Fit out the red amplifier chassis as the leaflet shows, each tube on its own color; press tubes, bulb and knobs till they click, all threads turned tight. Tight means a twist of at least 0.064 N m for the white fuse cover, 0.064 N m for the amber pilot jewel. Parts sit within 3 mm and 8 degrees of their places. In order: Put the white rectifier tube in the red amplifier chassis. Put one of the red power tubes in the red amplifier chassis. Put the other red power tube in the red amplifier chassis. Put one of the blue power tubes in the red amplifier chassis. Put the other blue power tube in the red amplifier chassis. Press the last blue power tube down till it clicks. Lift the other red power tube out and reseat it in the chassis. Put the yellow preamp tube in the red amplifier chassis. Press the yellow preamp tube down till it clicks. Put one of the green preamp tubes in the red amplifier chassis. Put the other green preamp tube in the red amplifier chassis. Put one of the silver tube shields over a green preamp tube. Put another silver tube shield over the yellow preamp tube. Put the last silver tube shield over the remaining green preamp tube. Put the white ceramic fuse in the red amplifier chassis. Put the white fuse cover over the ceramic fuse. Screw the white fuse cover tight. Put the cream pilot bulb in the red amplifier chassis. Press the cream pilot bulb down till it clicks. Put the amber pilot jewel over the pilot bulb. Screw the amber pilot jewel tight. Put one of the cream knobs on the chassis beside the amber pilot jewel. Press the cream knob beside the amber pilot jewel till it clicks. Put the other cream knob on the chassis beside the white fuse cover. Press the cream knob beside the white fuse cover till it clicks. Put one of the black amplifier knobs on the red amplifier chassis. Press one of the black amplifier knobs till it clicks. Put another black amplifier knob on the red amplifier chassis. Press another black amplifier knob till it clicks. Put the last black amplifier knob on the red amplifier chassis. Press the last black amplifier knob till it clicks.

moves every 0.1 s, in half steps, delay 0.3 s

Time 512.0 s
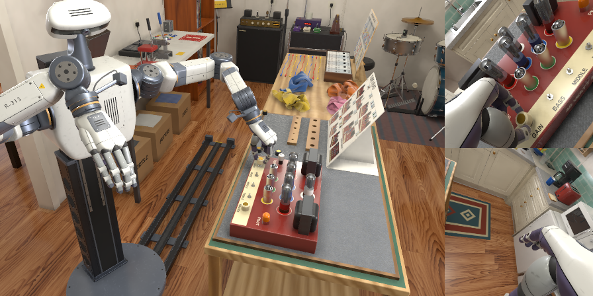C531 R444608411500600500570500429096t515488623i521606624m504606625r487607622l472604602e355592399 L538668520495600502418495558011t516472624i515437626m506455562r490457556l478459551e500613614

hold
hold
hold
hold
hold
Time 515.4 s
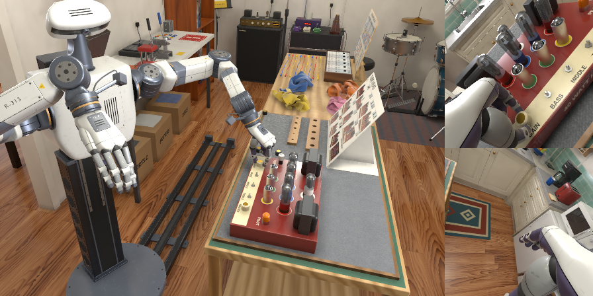C531 R443608411500600500570500429096t515488623i521606624m504606625r487607622l472604602e355592399 L537671520497600497418499558011t516472624i515438626m506455562r490457556l478459551e498612617

L500500500t500504500i500496500
Lt500502500i500495500m500500502r500501501l500501501
Li500497500m500501506r500502504l501502503
Lt500499500r500501503l501502505
Lm500500506r500501506
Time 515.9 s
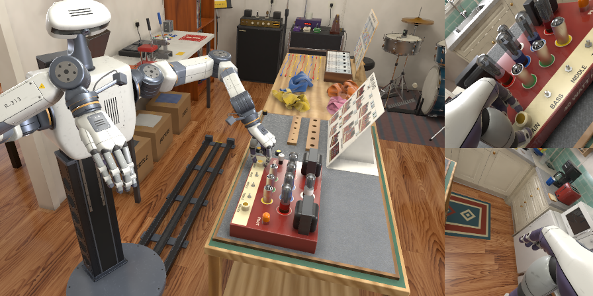C531 R444608411500600500570500429096t515488623i521606624m504606625r487607622l472604602e355592399 L537671520497600497418499558018t515476624i515432626m506455563r490457556l478459551e498612617

Lm500499504r500501505
Lm500499503r500501505l500500502
Lm500500502r500500502
L500492500m500500502r500500502l500500502
L499480502
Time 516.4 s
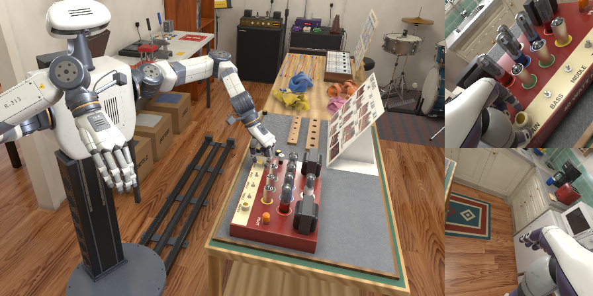C531 R444608411500600500570500429096t515488623i521606624m504606625r487607622l472604602e355592399 L537671520497600497418499558018t516476624i515430626m506455571r490460564l479461556e498612617

L500474500501500498500m500500502l500500502
L499476497502500494500
L499482496502500494500m500501501
L499492497
hold
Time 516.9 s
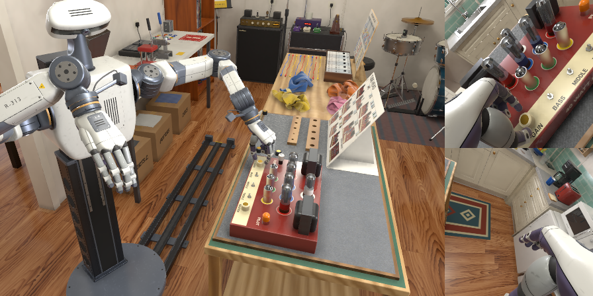C531 R443608411500600500570500429096t515488623i521606624m504606625r487607622l472604602e355592399 L537668521498600497418500558018t516475624i515430626m506456573r490460566l478461559e498612617

hold
Li500502499
Lt500496500i500506499
Li500505500
Lt500496500
Lt499497500i500504500
Lt499497500i500505500
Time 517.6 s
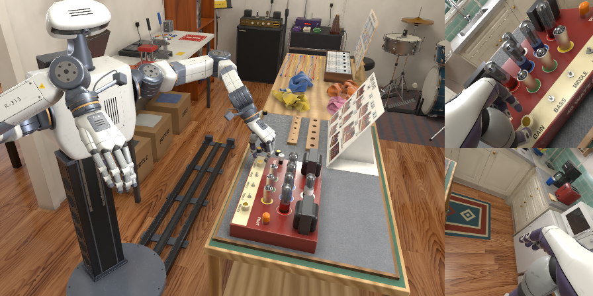C531 R443608411500600500570500429096t515488623i521606624m504606625r487607622l472604602e355592399 L537666520500600498418501558015t516475624i515433625m507456574r490460566l478461559e498612617

Lt499497500i500505500
Lt500496500i500505500
Lt500496500i501505500
Lt500496500i501505500
Lt500496500i501505500
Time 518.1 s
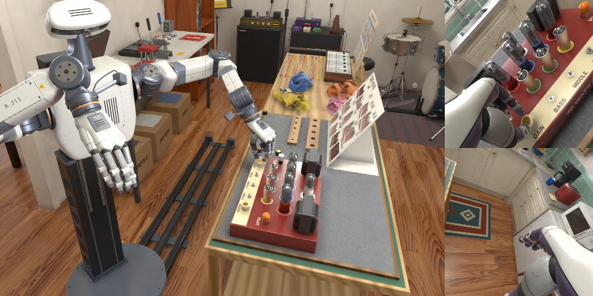C531 R443608411500600500570500429096t515488623i521606624m504606625r487607622l472604602e355592399 L537666520500600498418501558006t515469624i516440626m507456574r490460566l478461559e498612617

Lt500496500i500505500
Lt500496500
L500502500502500501500t500496500
L500504500504500501500t500496500
L500508500t500499499i500503499
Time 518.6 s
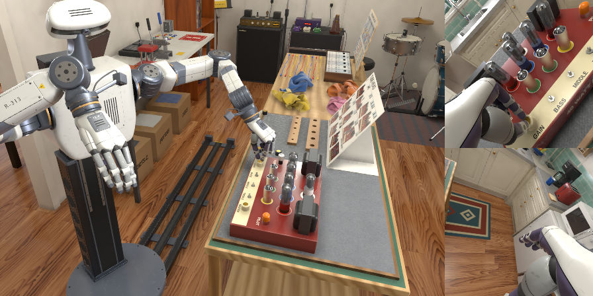C531 R443608411500600500570500429096t515488623i521606624m504606625r487607622l472604602e355592399 L537666520500600498418501558000t515463624i517447626m506456574r490460566l478461559e498612617

L500510500t501493497i502509497m500500499r500500499l501500499
L500512500t500495498i501506498m500500497r500500497l501500497
L500514500t501491498i502509497
L500518500t502484495i503515494m500500497r500500497l500500497
L500524500t502479492i503520491m500500497r500500497
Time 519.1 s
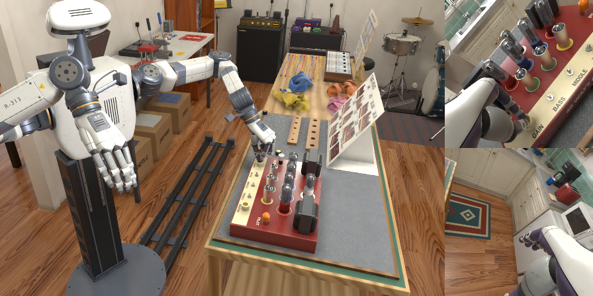C531 R444608411500600500570500429096t515488623i521606624m504606625r487607622l472604602e355592399 L537667520500600500418500558000t515461624i517449625m506456574r490460566l479461559e499612616

L502526501t502480492i503518492m500500497r500500497l501499498
L504530501t502484495i503513495m500500497r500500497l501499498
L504536501t502485495m500500497r500499498l500499498
L504540499t501491498i497505498m500499498
L508544501t502495499i493497501m500500501r499499501l500500501
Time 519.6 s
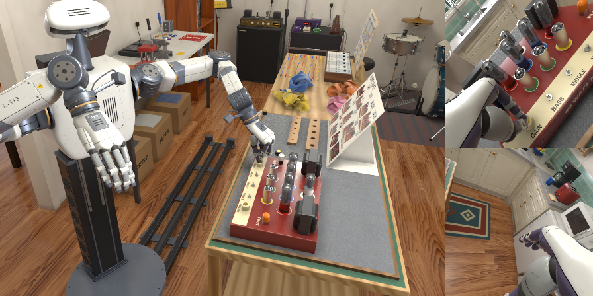C531 R443608411500600500570500429096t515488623i521606624m504606625r487607622l472604602e355592399 L537668520500600499418501558000t515460624i518451625m506456569r490460561l479461555e499613616

L510548501t502497500i494497501m500500504r499500503l500501503
L511508500499500502500t504499500i498497501m500501505r500500504l500501504
Li499497501m500500505r500500504l500501504
L513510500500500500500t505492498i500505498r500500502
Lt505480493i502515493m500500499r500500498l500499499
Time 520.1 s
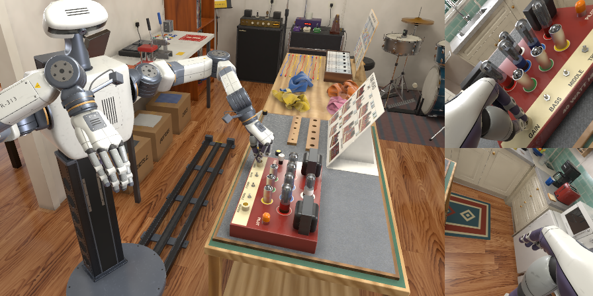C531 R442608411501600500570500429096t515488623i521606624m504606625r487607622l472604602e355593399 L536668519500600499419501558000t510459624i518452624m506456569r490459561l479460555e499613615

Lt504475490i504519491m500500497l501499497
L503510499m500500497r500500497
L506508500i501517492m500500497r500500497l501499498
L505502504504498501500t504486496i501509497m500500497l500500498
L504496508506498500500t504495499i501500500m500500497r500499497l500500498
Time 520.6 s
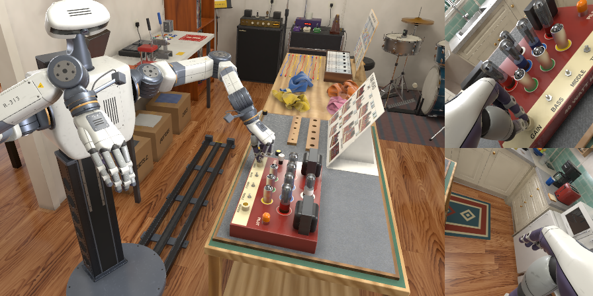C531 R443608411500600500570500429096t515488623i521606624m504606625r487607622l472604602e355592399 L537667520500600499419500558000t513460625i519453624m507456570r490459562l478460556e499613616

L502496505t503499499i500498500m500499498r500499499l500500499
Lt504492497i502505498m500500502r500500502l500500501
Lt504483494i502514494m500500501r500500501
Lt504478491i503519491m500500499r500499499l500499499
Li502519491m500500497r500499498
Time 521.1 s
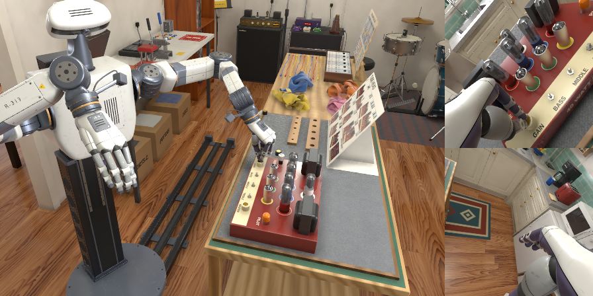C531 R444608411500600500570500429096t515488623i521606624m504606625r487607622l472604602e355593399 L537667520500600502418499557000t512460625i517450625m507456566r490459559l479460553e499613615

Lt506480492m500500497r500499497l500499498
L503500499496500499500m500499498l500499498
L501502498t506486495i502513495m500499497r499499498l500499498
L500508500t505495498i501504498r499499498l500499498
L500512500t505498499i501501499m500500499r500499499l501500500
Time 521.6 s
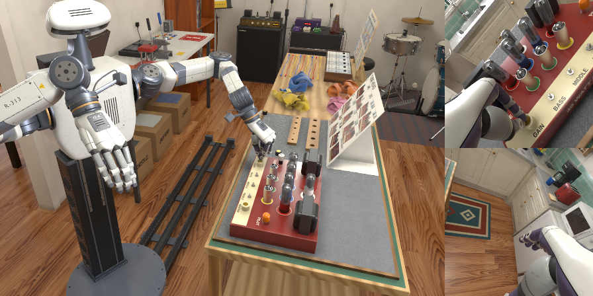C531 R444608411500600500570500429096t515488623i521606624m504606625r487607622l472604602e355592399 L537667520500600502418499557000t510457623i517452625m507456565r490458558l478459553e499613615

L501514498t504502500i500496501m500501504r500501503l501502503
L500518500t504499500i500497501m500501507r500502506l501503505
L500522500t504493498i501502499m500501507r500502506l501502505
L502526501t505486496i502510496m500500503r500501502l500500502
L502528501t505485495m500500499r500500499l500499499
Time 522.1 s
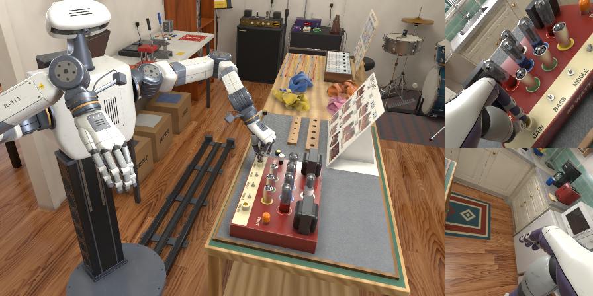C531 R443608411500600500570500429096t515488623i521606624m504606625r487607622l472604602e355592399 L538667520501600500418501557000t510460624i518452625m507456563r490457557l478458552e499613616

L504532501t506486496m500500497r500499498
L506538500t506490498i498501499m500500498r500499498
L506542500
L508548501t506494499i498498500
L508552501t507498501i498495502m500500502r500501502l501501501
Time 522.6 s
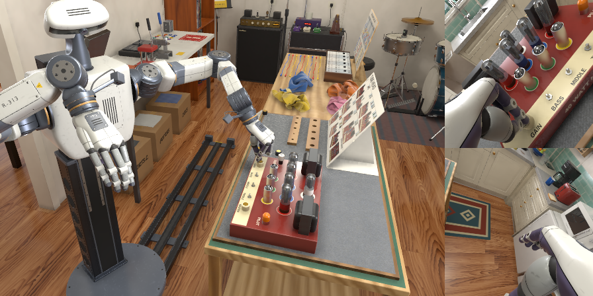C531 R442608411500600500570500429096t515488623i521606624m504606625r487607622l472604602e355592399 L537668520501600500418501557000t510457623i521458622m507456568r490459560l478460555e499613616

L511508500501500503500t507500501i499494502m500500504r500501503l501501502
Lt507503501i499493502m500500504r500501504l500501503
Li500494502m500500504r500500503l500500503
Lt506502501r500500503
Lt506491498i501502499m500500501r500500501
